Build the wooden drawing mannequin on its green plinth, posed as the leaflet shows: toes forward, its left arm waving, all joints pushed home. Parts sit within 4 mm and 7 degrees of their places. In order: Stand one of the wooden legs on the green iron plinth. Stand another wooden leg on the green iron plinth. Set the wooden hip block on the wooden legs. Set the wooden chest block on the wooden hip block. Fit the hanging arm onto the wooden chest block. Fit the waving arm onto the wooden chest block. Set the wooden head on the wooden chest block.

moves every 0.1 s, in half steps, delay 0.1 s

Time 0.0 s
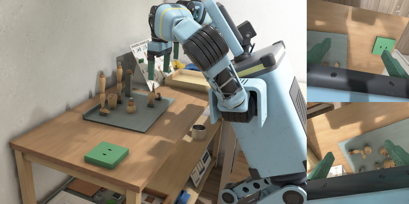C522 R541584594499600500452500412110e595553644 L513585516500600500452500412110e540542445

hold
R500496500e494506503 L500496500
R502484500e484510504 L502484500e508482501
R502470498e480506504 L502470500e512466501
R502460498500500502500e480494500 L502460500500500502500e512456501
R502450498e483484496 L502450498e514450502
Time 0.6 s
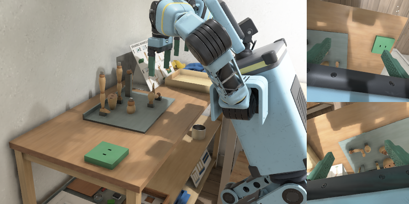C522 R541579594499600500452499412110e593554644 L513580516500600500452500412110e542538445

R502446500e487478491 L502446498e514450502
R500452500502500500500e493474493 L500452500e510452501
R500458500e497470494 L500458500e510452501
R500458498e499468494 L500460500500500502500e510452499
R502456500500500502500e501466494 L502456500e512450499
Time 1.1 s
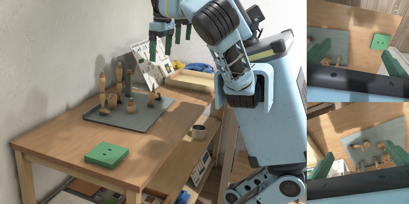C522 R541565594498600501452500412110e590548643 L513566515499600500452500412110e545524446

R502456500e507462493 L502454500e512448501
R502458500e509458493 L502458500502500500500e512450501
R500460500e511458489 L500460500e512450501
R500460498e511458489 L500460498e512450503
R500462500e513460487 L500462500e511450505
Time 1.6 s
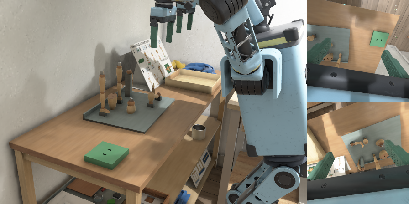C522 R542553594497600501452499412110e592537640 L514554515498600501452500412110e548511446

R498466502e515462486 L498466502e509452507
R496474502500500498500e514466484 L496474502498500500500e507454509
R494490503e513478487 L494488503498500498500e503466510
R492504503498500498500 L492502503500500496500
R496510502
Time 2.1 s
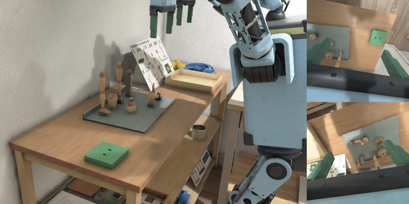C522 R541546594498600500452500412110e595527636 L513547516499600500452500412110e551498448

R498502502500500498500
L504492500
hold
hold
B500504506
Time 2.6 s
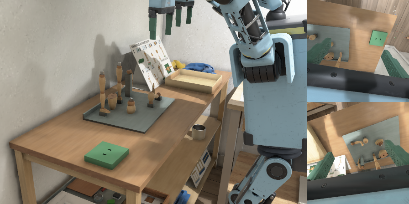C522 R541547595500600500452500412110e595528636 L513548516500600500452500412110e550498449

B499510517
R499498494 B498517529
B497523538
B496528546
B496531552
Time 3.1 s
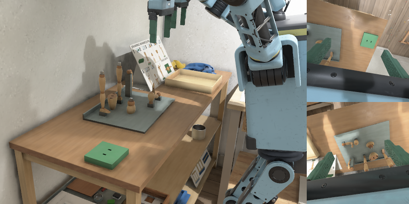C522 R532547578500600500461499408110e584528627 L512548497500600500461500408110e554498436

B495533554
B495532554
B496531552
B496528547
B497523538
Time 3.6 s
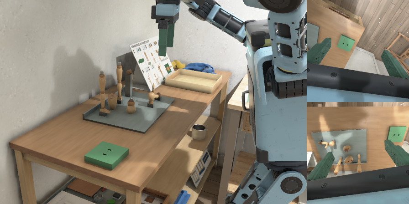C522 R519547540500600500480500402110e560528599 L516548457500600501480501402110e570498406

B498517528
B499510518
B500504509
B504504511
L499498504 B510511524
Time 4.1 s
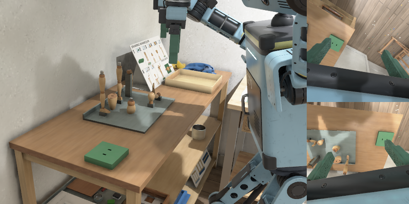C522 R516547525500600500488500401110e551528585 L520548441500600500488500401110e579498393

B517519541
B522526554
B524530563
L499500497500500500500 B525532566
B525530565
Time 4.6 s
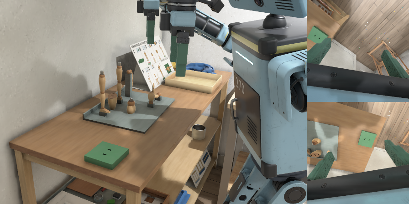C522 R501547493500600500507500400110e528528562 L520549412500600500507500400110e587498378

B522527558
L502500501 B518522548
B513516534
B507508518
hold
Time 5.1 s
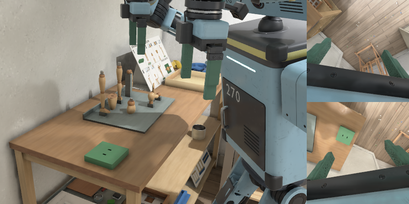C522 R493547459500600500525500403110e505528529 L527549383500600501525501403110e600498361

hold
hold
hold
hold
hold
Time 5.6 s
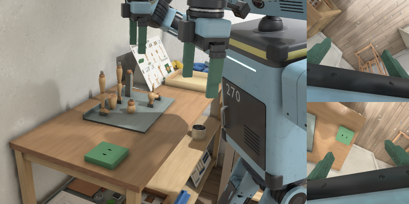C522 R494547461500600499525500403110e505528528 L527548384500600500525500403110e600498361

hold
hold
L500500500 E491501
E467503
E434506
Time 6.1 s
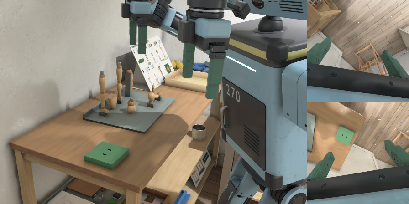C522 R494547460500600499525500403110e505528528 L527548384500600500525500403110e600498361

E402508
E379510
E370511
E375511
E395509
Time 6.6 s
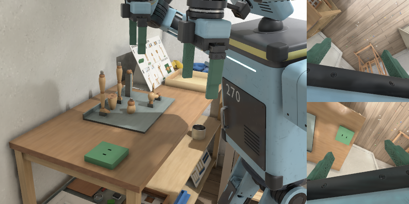C522 R494547460500600499525500403110e505528528 L527548384500600500525500403110e600498361

E428506
hold
hold
hold
hold
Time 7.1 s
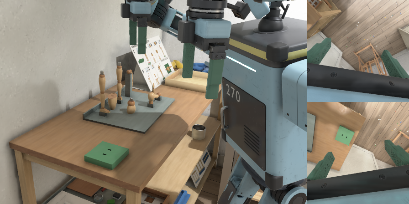C522 R494547460500600499525500403110e505528528 L527548384500600500525500403110e600498361

hold
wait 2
R493508519500514500460e500496525
R484516542500530500460e503486551
R475520563500546500460e511476574
R471524576500558500466e520468584
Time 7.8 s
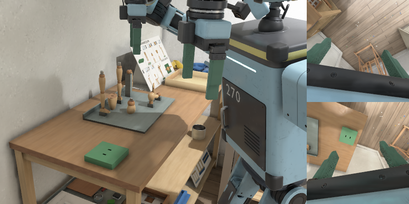C522 R491549466500600500510500400083e505526534 L527548384500600500525500403110e600498360

R467528585500564500500e527472592
R466532590500566500500e521490586
R466532590500568500500e515508581
R466534590500568500500e514518575
R464532590500568500500e517518570
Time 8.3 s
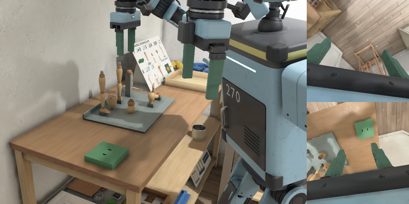C522 R482558490500600500449499414056e511523557 L527548384500600500525500403110e600498360

R464532590502568499500
R466536588502568499500
R466532588501566502500
R466532590500566500500
R466534590502568499500
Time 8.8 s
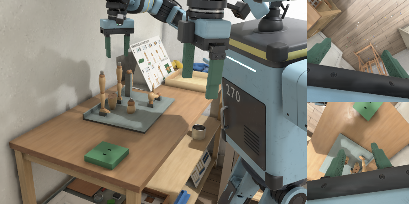C522 R473567515500600500407499462056e516529575 L527548384500600500525500403110e600498361

R466536590502568499500e522520544
R466536588500568500500e524518541
R464534588501568502500
R466536588502566501500
R466538590502566499500
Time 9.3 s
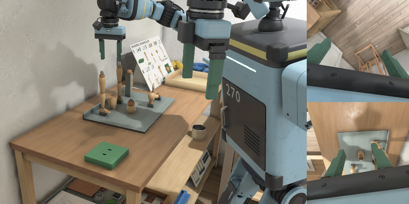C522 R463577540500600500404500527056e521536587 L527548384500600500525500403110e600498361

R466540590500568500500
R466542590501568502500
R466542588502566501500
R469544579502560499500
R473542567500550500500
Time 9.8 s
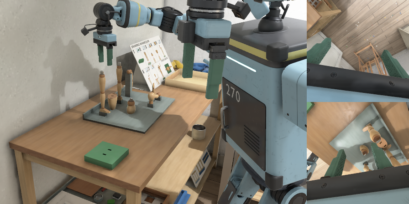C522 R454588565500600500439500579056e525543593 L527548384500600500525500403110e600498361

R480536549501538502500
R488530532502524501500
R494518516502512501500
hold
hold
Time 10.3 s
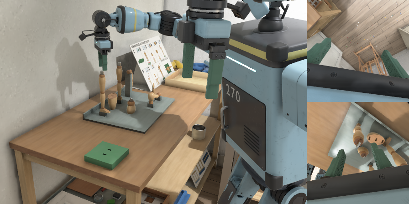C522 R450596575500600500462500593056e524547595 L527548384500600500525500403110e600498361

hold
R496520499498498501500
R494542500
R494560502500498500500
R494566500501498502500
R496560499
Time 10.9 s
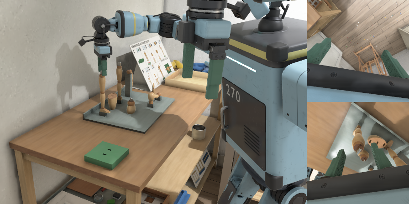C522 R449604574500600500461500592056e524549595 L527548384500600500525500403110e600498361

R498548501499500502460e498508501
R500528500499500502460
R499512498500500500460
R500504500500500500467
hold
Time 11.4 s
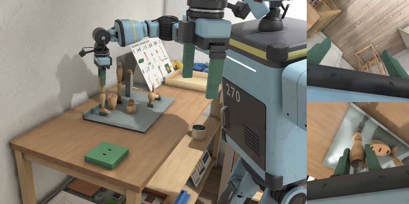C522 R448615574499600499461500592030e523552595 L528548384500600500525500403110e600498361

hold
R500502500
R500496500
R500486500
R500472500
R502462499
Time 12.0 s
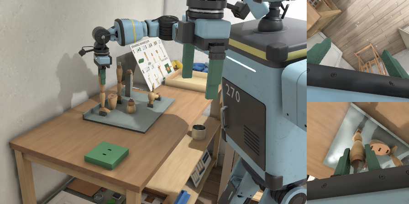C522 R448613574498600499460500592030e524552595 L527548384500600500525500403110e600498361

R502462499
R500468500
R498482501
R500494500
hold
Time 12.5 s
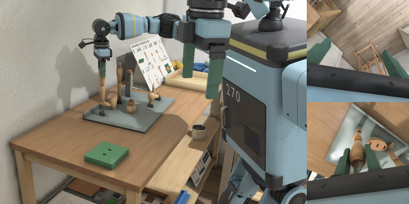C522 R449605574499600499460500592030e524549595 L527548384500600500525500403110e600498361

hold
R505484480
R509470456
R515468426500502500500
R521474401
R525480386500502500500e481478474
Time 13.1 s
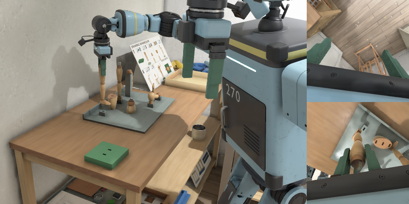C522 R451600565498600499461500592030e523547594 L527548384500600500525500403110e600498361

R526484379500504500500e476472465
R526490379
R528494379499502498500
R528500379499502498500
R527500377498504501500
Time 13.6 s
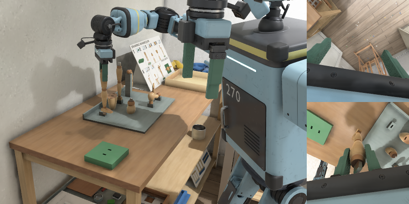C522 R458597532499600500463499593030e516541583 L527548384500600500525500403110e600498361

R525504377e465480431
R526508381500502500500e468480426
R525514394500502500500e471490429
R519516410498502501500
R514524436
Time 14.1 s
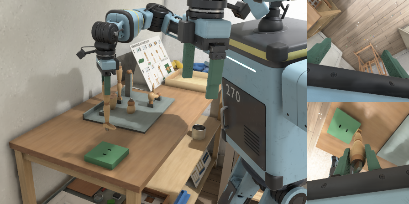C522 R465598500498600500466499594030e507537565 L527548384500600500525500403110e600498361

R509524462
R504516482
hold
hold
hold
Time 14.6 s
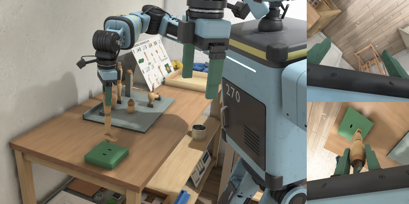C522 R467603490498600499467500594030e504539558 L527548384500600500525500403110e600498361

R504516501
R507532502
R507534502
R502526501
R500516500
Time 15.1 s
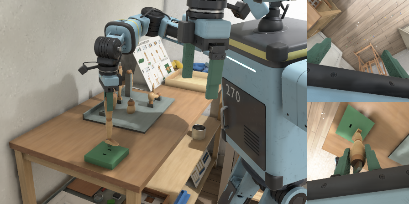C522 R468609490498600499467500594030e503541558 L527548384500600500525500403110e600498361

hold
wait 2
R500500500
R500504500
R500508500
R502512499
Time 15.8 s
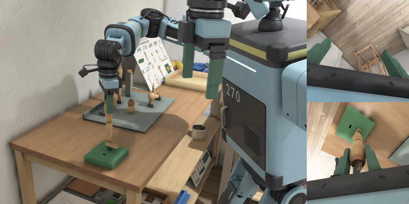C522 R468611490498600499466500594030e503542558 L527548384500600500525500403110e600498361

R502514499
R500518500
R500520500
R500518500
R500510500
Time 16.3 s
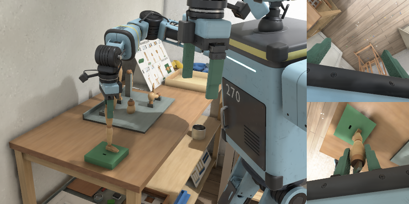C522 R468616490498600499466500594030e502544558 L527548384500600500525500403110e600498361

hold
hold
R500502500
R500500500500500500526
hold
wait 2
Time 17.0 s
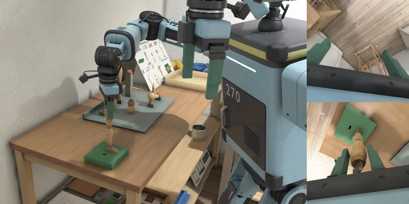C522 R468616490498600499466500594046e502545558 L527548384500600500525500403110e600498361

R500494500
R500472500
R500446500500502500500e508470500
R500418506500504500500e514458505
R499406521502512499500e519456516
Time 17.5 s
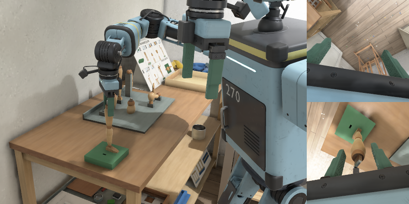C522 R468610490498600499467500594056e503541558 L527548384500600500525500403110e600498361

R498424561501532498500
R496448600499552498500
R493468622500562500500
R496478623502564499500
R495486621501564498500e547506576
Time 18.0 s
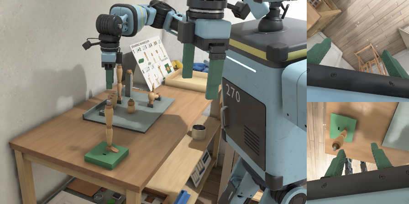C522 R467592510498600499502501600056e512535573 L527548384500600500525500403110e600498360

R495488621502566499500e551510573
R495492621502566499500e552516569
R495494621500564500500e550520561
R494496624500564500500
R496498623502564499500
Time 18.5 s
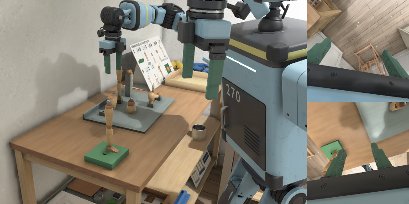C522 R466589543499600500560501580056e526539593 L527548384500600500525500403110e600498361

R495502621501564498500
R493502622502566499500
R493504622502566499500
R495506621502564499500
R496508623502564499500e524514519
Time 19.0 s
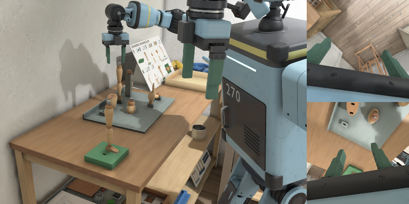C522 R465589577500600500596500529056e536547604 L527548384500600500525500403110e600498361

R495512619501562502500e518508514
R494514609502558501500
R496516592502550499500
R497522565502534499500
R497522542502520501500
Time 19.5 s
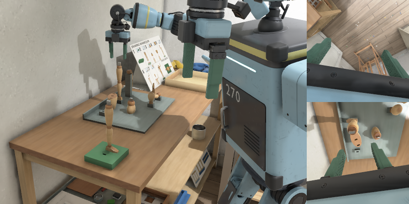C522 R464593608500600499596499473056e540550607 L528548384500600500525500403110e600498361

R497514519502510501500
R499504504
hold
hold
R502520499
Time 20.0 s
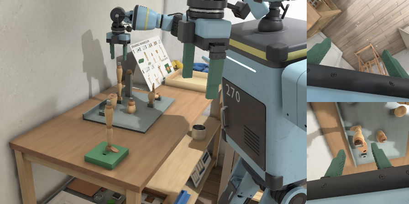C522 R464596614500600500593500463056e540551607 L527548384500600500525500403110e600498361

R502542501
R502560501
R502568499499500502500
R502562499
R500548500500500500460
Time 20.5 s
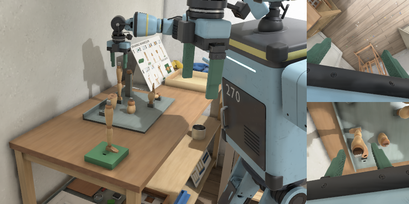C522 R464608614499600500593501463056e542555608 L527548384500600500525500403110e600498361

R500528500500500500460
R500512500500500500460
R500504500500500500461
hold
hold
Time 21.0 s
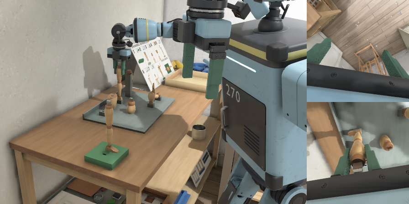C522 R464615614499600500593500463029e542556608 L528548384500600500525500403110e600498361

hold
R500494500
R500486500
R500472500
R500462500
R500462500
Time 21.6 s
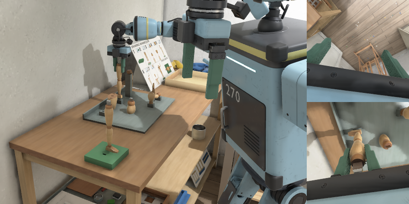C522 R465611614499600500593500463029e542556608 L527548384500600500525500403110e600498361

R500468500
R500482500
R500494500
hold
hold
R498474492500496500500
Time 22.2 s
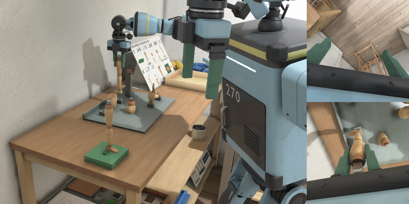C522 R465605614499600500593500463029e542555608 L527548384500600500525500403110e600498361

R492450479500488500500
R486440454500470500500
R481442429500454500500
R476452411500444500500
R474468403499438498500
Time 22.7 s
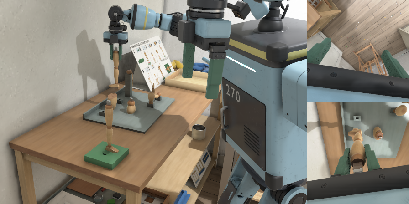C522 R461592602499600500599501489029e538550606 L527548384500600500525500403110e600498361

R474480403499436498500
R476488403500438500500
R478492402498438501500
R478496402498436501500
R478500402500436500500
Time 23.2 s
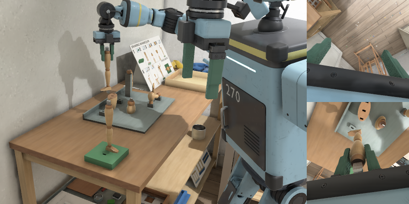C522 R454587575500600500588500548029e529545598 L527548384500600500525500403110e600498361

R480502404500438500500
R482502403500438500500e463482454
R482506403499438498500
R482508403500436500500
R484512403498436501500
